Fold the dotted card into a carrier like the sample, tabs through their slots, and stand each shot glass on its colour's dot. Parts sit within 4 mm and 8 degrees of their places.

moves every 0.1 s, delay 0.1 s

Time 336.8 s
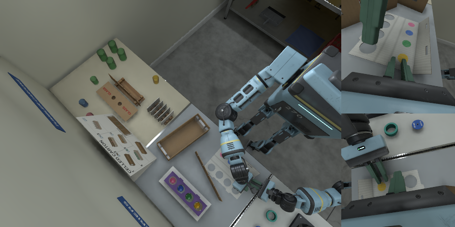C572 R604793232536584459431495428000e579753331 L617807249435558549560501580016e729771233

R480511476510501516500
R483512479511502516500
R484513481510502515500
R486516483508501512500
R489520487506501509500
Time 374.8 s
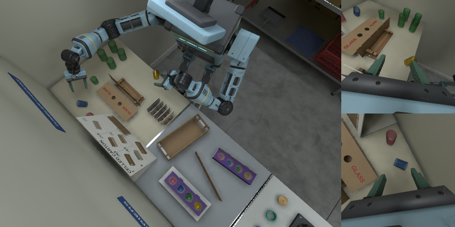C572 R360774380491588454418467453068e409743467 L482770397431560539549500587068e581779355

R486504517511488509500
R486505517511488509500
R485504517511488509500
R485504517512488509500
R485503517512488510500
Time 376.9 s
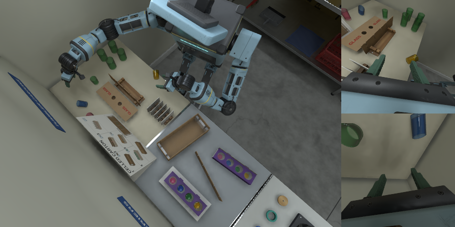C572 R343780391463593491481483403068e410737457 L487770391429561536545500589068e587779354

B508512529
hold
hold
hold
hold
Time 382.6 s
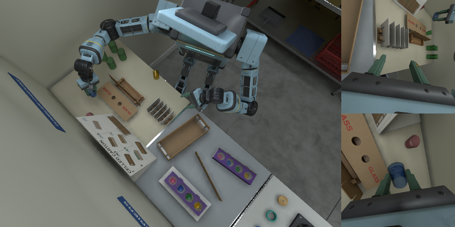C572 R381777374488595472424473441041e410739462 L521769359428568513457441568065e619782355

R529496496499518494500 L515500487512486495500
R530496496499518495500 L515501488512486495500
R530496496499518495500 L515500488511487495500
R530496496499518495500 L516500488511487495500
R530496496499519494500 L516500488511487495500
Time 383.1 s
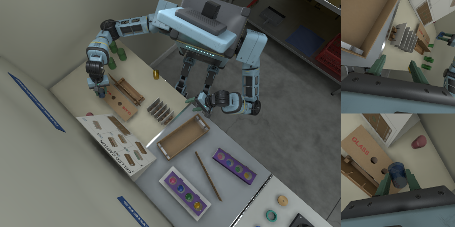C572 R397775373488596474407481470041e410740462 L530769352431572510437434541065e624781355

R531497496499519494500 L515500488511486495500
R530496496499518495500 L515500488511486495500
R530496496499518495500 L515500488511487496500
R530496496499518495500 L515500488512487496500
R530497495499518495500 L516501489512487495500
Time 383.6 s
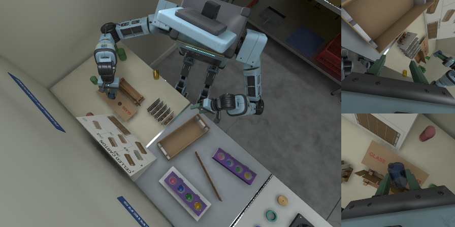C572 R413773371490597476401490504041e411741458 L538769345435576508425435509065e628780355

R531496494499518494500 L516501489511487495500
R533497488499519494500 L515500489511487495500e511492497
R535498481499519494500 L515500488511486495500e515487495
R537499473499518494500 L515499488512486495500e514488496
R539500467500518494500e513505456 L516500488512487495500e511491498
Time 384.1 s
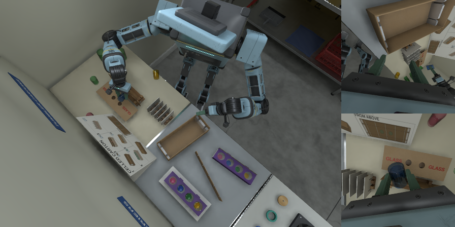C572 R431771364492597478407501537041e413745447 L546770339440580509421444476065e634776354

R540501464500518494500e515497455 L516500488511487495500e513489497
R540500463499518494500e516495457 L515500489511487495500e516485496
R539500464499517494500e518491459 L515499489511487495500e514487497
R539500464499517494500e521493460 L515500489511487495500
R539500464499518494500 L515499489511486495500
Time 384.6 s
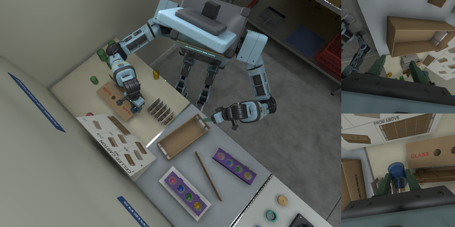C572 R452772345496598480425510565041e421744424 L555770333445583512426459446065e641770352

R540501463499518494500 L515499489512486495500e511489499
R540500463499518494500 L516500489512487496500e515484499
R540500464499518494500 L516500489511487496500e513487499
R539501465500517494500 L515500489511487495500
R536500467500516495500 L514499489511487495500
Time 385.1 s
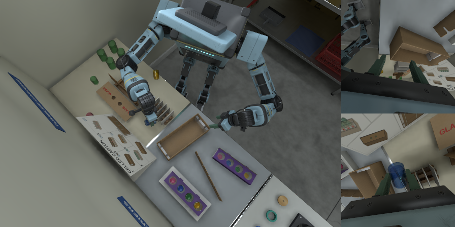C572 R474772326501598480452518586041e438744403 L563769327449584517441480422065e647764352

R528499475499512496500 L515499489511487495500
R518500484499508497500 L514500491510488496500e508490500
R508500493 L510500493508491497500e509488500
R502500498 L506499495505494498500e507490500
L503500498502497499500e503495500
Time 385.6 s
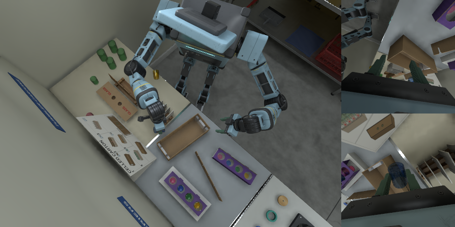C572 R485772316503598479468520593041e451742393 L570769322451584522458499409065e650759351

R500501500500501500500
hold
hold
hold
B499501495
B498503487
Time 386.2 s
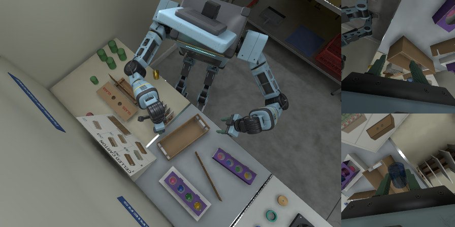C572 R485772316503598479469520593041e451742393 L570769322451585522459500409065e651758352

B496506477
L500500500 B495509468
B493512459
B492514451
B491516443
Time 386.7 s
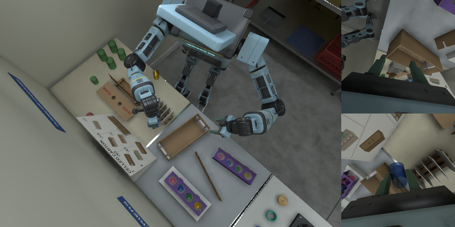C572 R475772326501598479479521596041e450742404 L560769322454585527449500414065e645758344

B490517436
B489519431
B489520426
B489522423
B488523420
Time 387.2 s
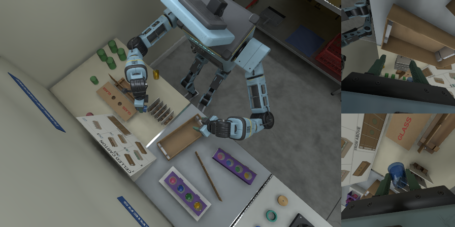C572 R457772351495598480504521598041e452742432 L538769326462585538429500430065e627758326

R500500500 B488523418
B488522418
B488522419
B488522421
B488522424
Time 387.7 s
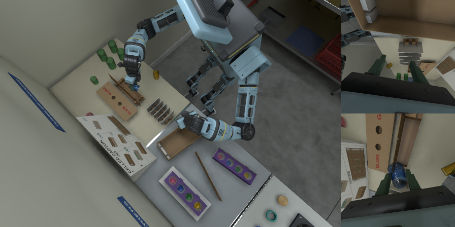C572 R444772387490598482534521592041e464742465 L514769338475585547411500454065e599758311

B489520428
B490518433
B491517439
B491515446
B493512454
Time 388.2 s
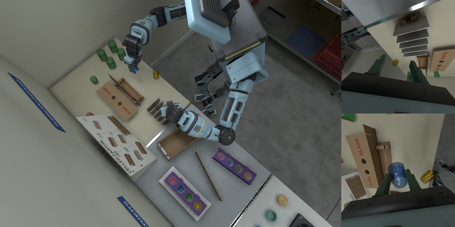C572 R442772418485598485556521581041e482742490 L498769353488585552402500478065e572758306

B494510462
B495508471
B497505481
B499503491
hold
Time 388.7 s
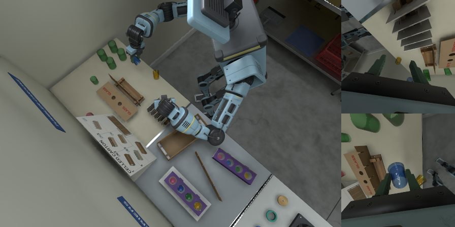C572 R444772432484598487564521574041e493742500 L492769361494585553401500489065e558758306

hold
hold
hold
R500504500499504498500
R500510499497508496500
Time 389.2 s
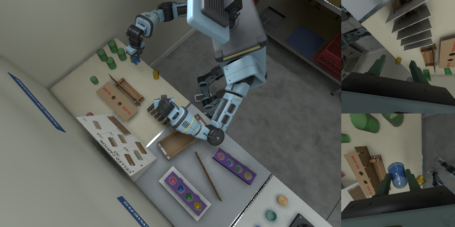C572 R444772432484598487565520573041e493742500 L492769361494585553401500489065e558758306

R501515498495512494500
R501518498495514493500
R501519498494516492500
R501519498494516492500
R501520499494516492500
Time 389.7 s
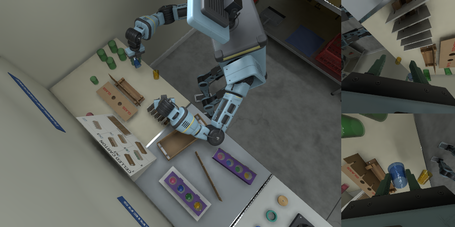C572 R444781431493598481583517553041e494747499 L492769361494585553401500489065e558758306

R501519498494516492500
R501519498494516492500
R501519498494516492500
R500519498494516492500
R500519498495515493500
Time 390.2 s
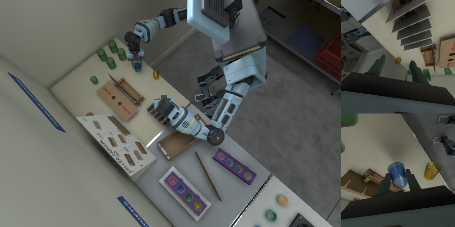C572 R445791430501596471597507524041e497754499 L492769361494585553401500489065e558758306

R500520498496512494500
R500521499498508496500
R500520499
R500516500
R501511500
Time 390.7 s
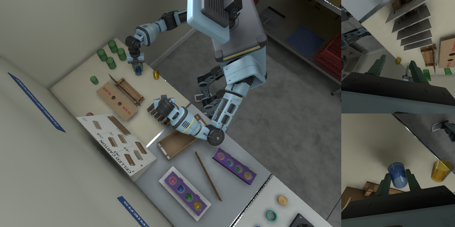C572 R444802429503594466600500509041e499760499 L492769361494585553401500489065e558758306

R500507500
R500502500499500500500
hold
R500502500500500500500
hold
R500502501500500500510
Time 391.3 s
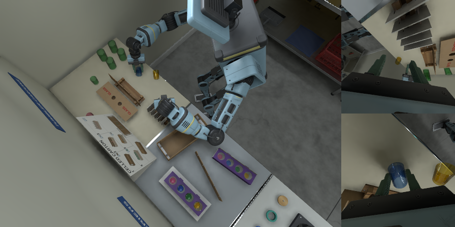C572 R444804429503594466600500509041e500762499 L492769361494585553401500489065e558758306

R500502501500500500508
R500501500
hold
hold
hold
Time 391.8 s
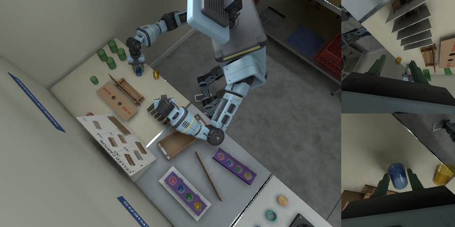C572 R445804429503594466600500509049e500762499 L492769361494585553401500489065e558758306

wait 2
R500499500
R500495500
R500489500
R500482500
R502476500500500500517
R511475500498500500500
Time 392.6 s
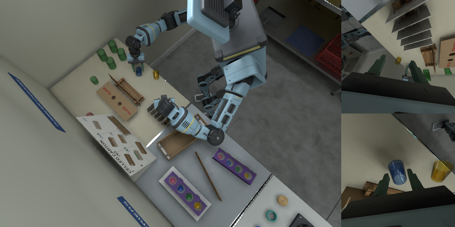C572 R445800429503594466600500509049e499760500 L492769361494585553401500489065e558758306

R522476499495500499500
R535481498491500499500
R543486497489501499500
R547497497489501499500
R545505497490500499500
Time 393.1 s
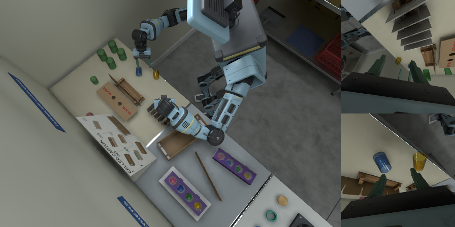C572 R458789428503589455600500508066e502765510 L492769361494584553401500489065e558758306

R536509498492500499500
R524507498494500499500
R512504499
hold
hold
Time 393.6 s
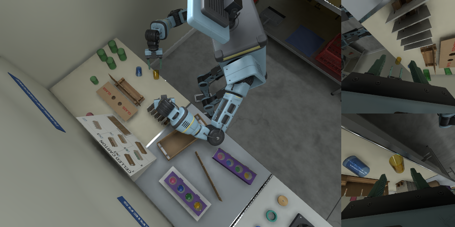C572 R475791428504583444600500507066e510775519 L492769361494584553401500489065e558758306

hold
R500500500499500500500
R500501500
R500506500
R500512500500499500500
R500519500
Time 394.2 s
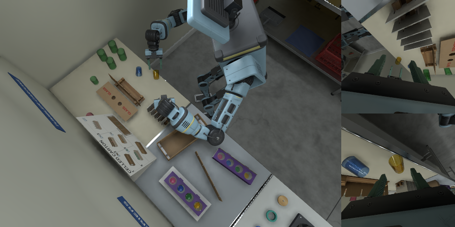C572 R475792427504582444600500507066e511776519 L492769361494585553401500489065e558758306

R500523500
R500523500
R499519500500499500500
R500514500
R500509500
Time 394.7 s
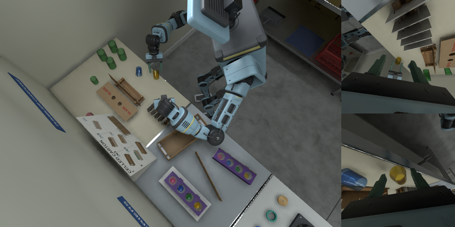C572 R475803427505582444600500509066e514779520 L492769361494585553401500489065e558758306

R500504500
hold
R500500500500500500471
R500500500
hold
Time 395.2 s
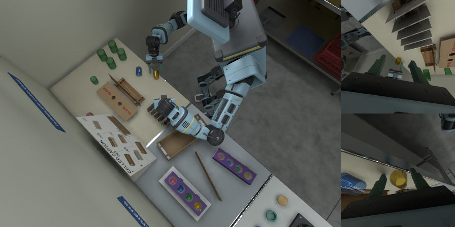C572 R475806427505582444600500509059e515780520 L492769361494585553401500489065e558758306

hold
hold
hold
R498495498500500500493
R496489496500500500504
R493480494
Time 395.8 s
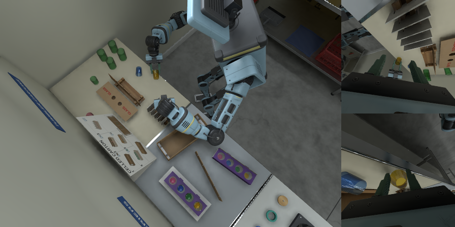C572 R474804427505582444600500509042e514780519 L492769361494585553401500489065e558758306

R491474492
R489473493501498503500
R488476497501495507500
R488480501501492510500
R487483504502490513500
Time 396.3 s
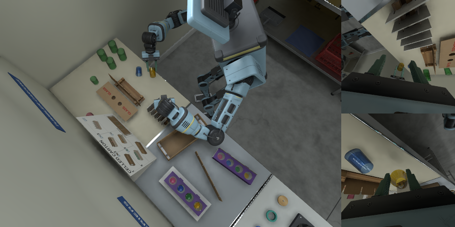C572 R469791424502583445599507514042e508774515 L492769361494585553401500489065e558758306

R486485505502489515500
R487485506502489515500
R487485506502489515500
R486484506502489515500
R486485506502489515500
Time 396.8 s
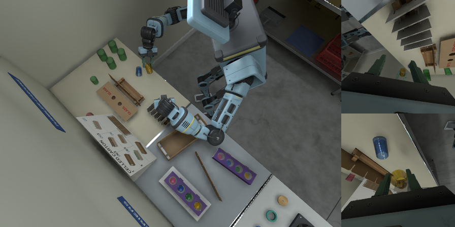C572 R462783427490584447588532534042e504767517 L492769361494584553401500489065e558758306

R486485505502489515500
R487485505502489514500
R487486506503489514500
R487489507504489515500 L498501503
R487491507505489515500 L495503508
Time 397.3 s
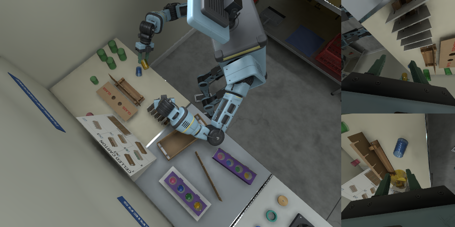C572 R454776430478583448568551553042e502762520 L492769361494585553401500489065e558758306

R488493507505489514500 L488506518
R488496508506490514500 L480510527500501500500
R488497508507490514500 L475513536501501500500
R488495508507489514500 L472514540501501500500
R488495508506489514500 L471515542
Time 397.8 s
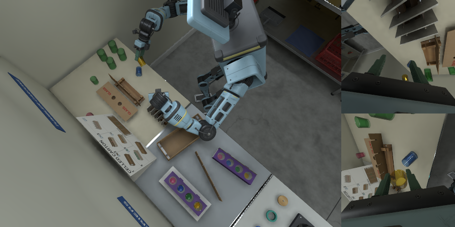C572 R447772434465580452537559572042e501757523 L481775376495584554400500491065e545762316

R488496508506490514500 L471515542
R488496508507490514500 L471515542501501500500
R489494508507490514500 L471515542
R489495507507490514500 L471515542
R489496507507490514500 L471515542501501501500
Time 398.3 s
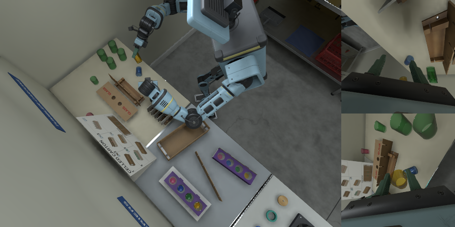C572 R441770438455576454510556582042e502755527 L466782397496584555400501492065e533764331

R488496508509490513500 L471515542
R488495509510491513500 L471515542
R488495508511492513500 L472514540501500500500
R489495508511492513500 L475513537501501500500
R489495508511491512500 L481511529
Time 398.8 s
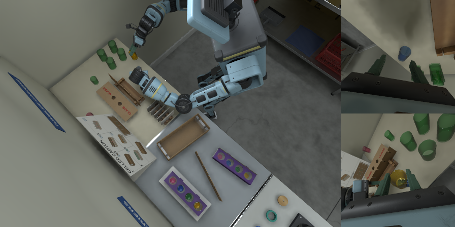C572 R435768442444571458482539590042e502752530 L451790419497583556400500494065e521761352

R489495508510491512500 L487507519
R489496508510492513500 L493503508
R489495508511492513500
R489494507511492512500 L500500499
R489495506510492511500
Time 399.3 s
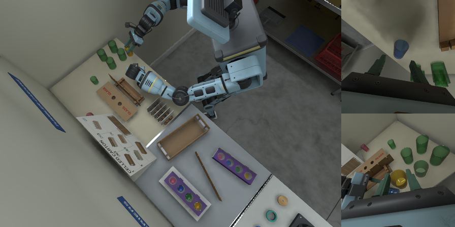C572 R429765447434565462461514591042e502749533 L446792426497583556400500494065e517758363

R492497505507494509500
R495498504504496506500
R498499502502498503500
hold
hold
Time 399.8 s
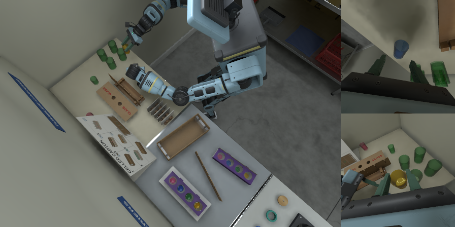C572 R426764449429560462453500588042e502747534 L446793425497583556400500494065e517758362

L500505500
L499512499
L499519499500499500500
L499523498
L499523499500499500500
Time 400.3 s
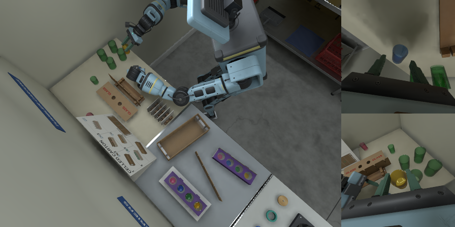C572 R426764448429560462453500588042e502748534 L445798425496583556400500493065e517760363

R500499500 L499520499
L499514500
L500509500
L500504500
hold
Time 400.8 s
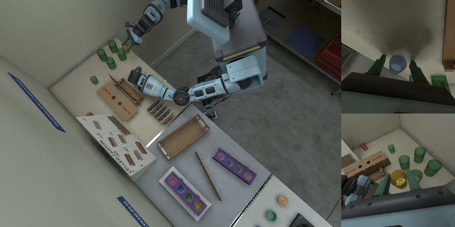C572 R426764448429560462453500588042e502747534 L445807425496583556400500493065e518763364

hold
L500500500500500500472
hold
hold
hold
hold
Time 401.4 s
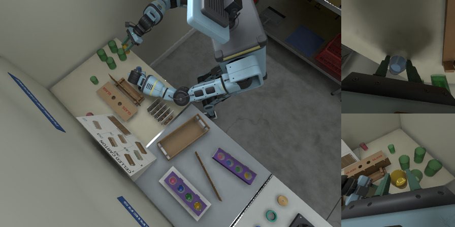C572 R426764448429560462453500588042e502747534 L445807425496583556400500493043e518763364

hold
L500500500500500500492
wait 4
L500494500
L500487500
L500477500
L500470500
L500465499
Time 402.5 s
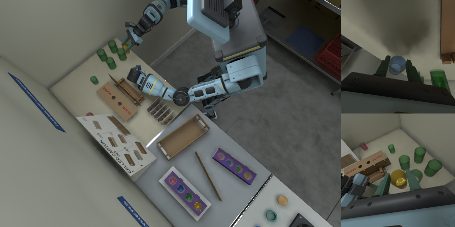C572 R426764448429560462453500588042e502747534 L445800425496583556400500493043e518761363

L501466497500501501500e497491496
L501470494499504505500
L501476490499507508500
L502481486498509511500
L502484483498511513500
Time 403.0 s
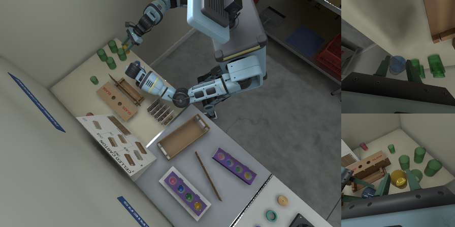C572 R426764449429560462453500588042e502747534 L446784421493583555400491500043e517757359

L502485482498512514500
L502485482498512514500
R500500500 L502485483497512515500
L502485483497511515500
L502485483498511514500
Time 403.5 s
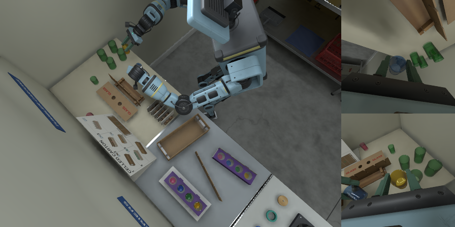C572 R426764448429560462453500588042e502747534 L447776412482583553409466523043e520756348

L502485482498512514500
L502486482497512514500
L502488483496511514500
L502492483494510513500
L502495482493510513500
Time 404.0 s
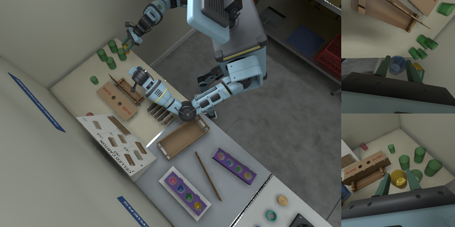C572 R426764448430560462453500588042e502747534 L448769403472580553427446543043e524755338

L502496482492510514500
L502496482492509514500
L502496482492509514500
L502496482492509514500
L502496482492510514500
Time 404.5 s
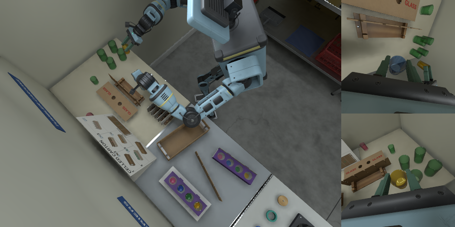C572 R426764448430560462453500588042e502747534 L450766392460579546455439565043e530755328

L501495482492510514500
L501495482492509514500
R501499497500499500500 L502496483492509513500
R506499490500495500500 L502496483490509513500
R510498482500491500500 L502495482489508512500
